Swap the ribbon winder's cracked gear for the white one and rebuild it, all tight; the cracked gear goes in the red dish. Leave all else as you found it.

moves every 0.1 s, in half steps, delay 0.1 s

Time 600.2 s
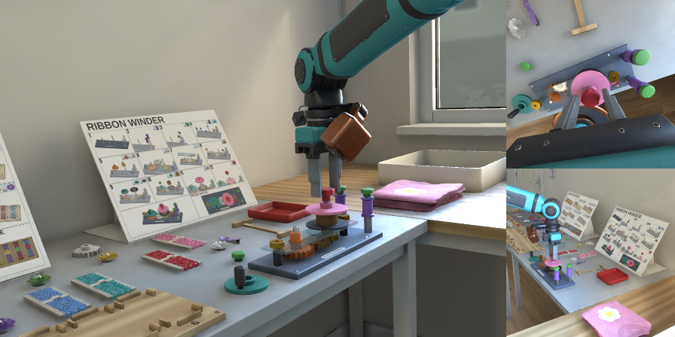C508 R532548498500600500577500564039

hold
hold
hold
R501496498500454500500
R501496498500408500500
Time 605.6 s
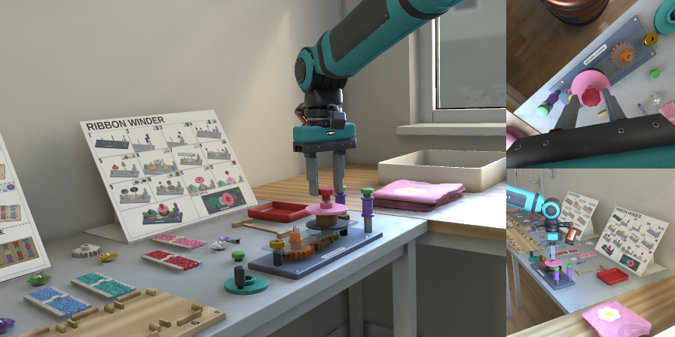C508 R532548498500600500402500482043

R501498498500632500500
R501498498501630498500
R501498498501630498500
R499496497500630500500
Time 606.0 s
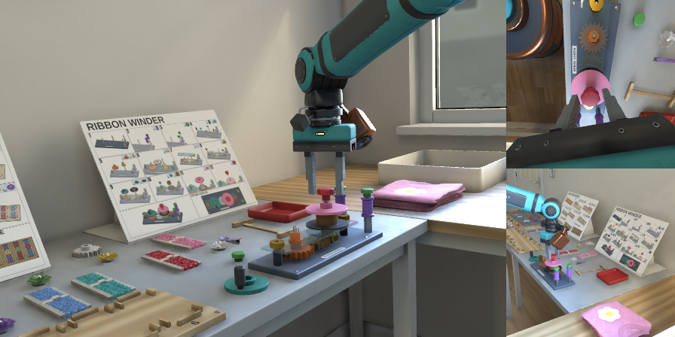C508 R532548498500600500414500550043

R501498498500632500500
R501498498500632500500
R501498498498632499500
R501498498500632500500
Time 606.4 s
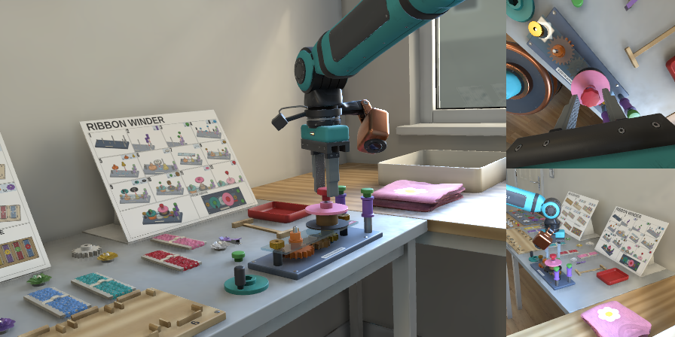C508 R532548498500600500487500599043

R501496498500632500500
R501496496500622500500
R499496497499596502500
R501498498499566502500
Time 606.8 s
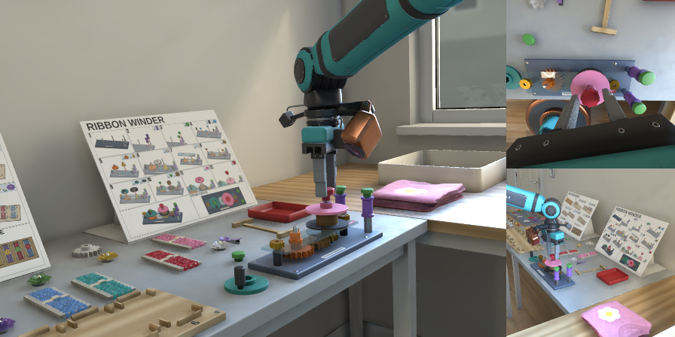C508 R532548498500600500561500579043

R501498498500534500500
R501498498500514500460
R499498497500502500460
R501498498500500500460
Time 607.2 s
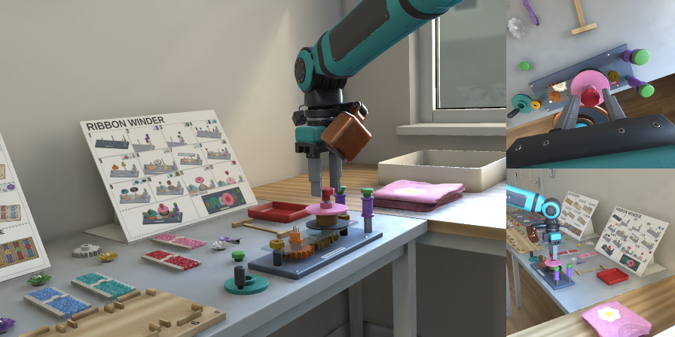C508 R532548498500600500577500564032

R501498498
hold
hold
R501498498500454500500
R501498498500410500500
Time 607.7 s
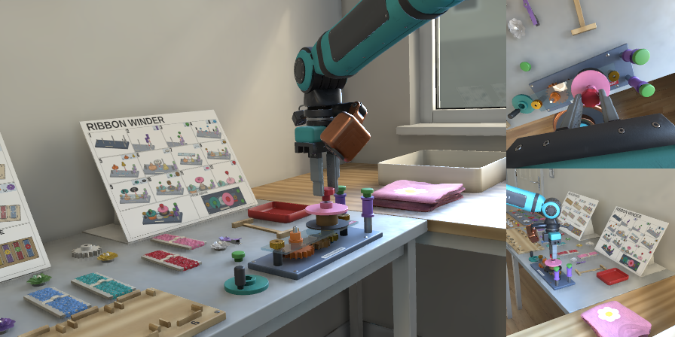C508 R532548498500600500576500565030

R501498498500376500500
R501498498500370500500
R501498498500368500500
R501498498500368500500
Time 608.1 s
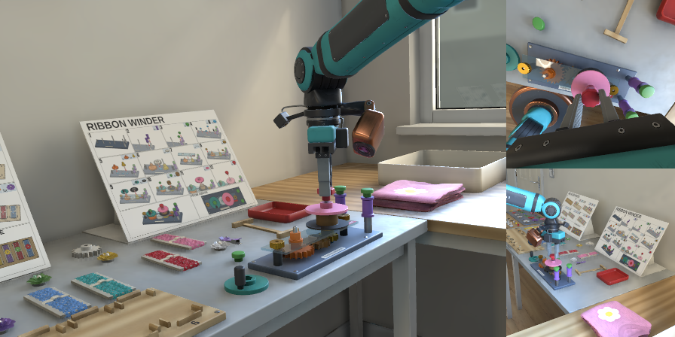C508 R532548498500600500504500600030

R501498498500368500500
R501498498500368500500
R501498498500370500500
R501498498500370500500
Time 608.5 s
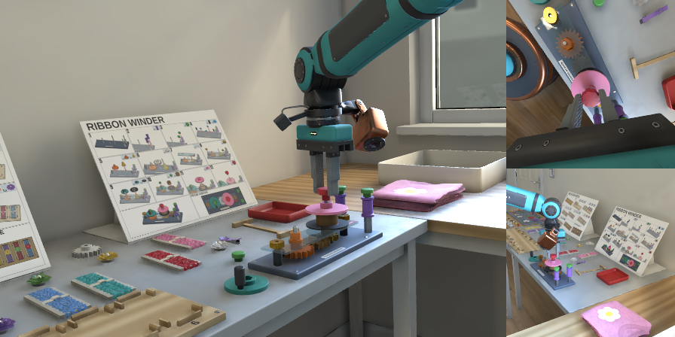C508 R532548498500600500430500571030

R501498498500368500500
R501498498500368500500
R501498498500368500500
R501498498500368500500
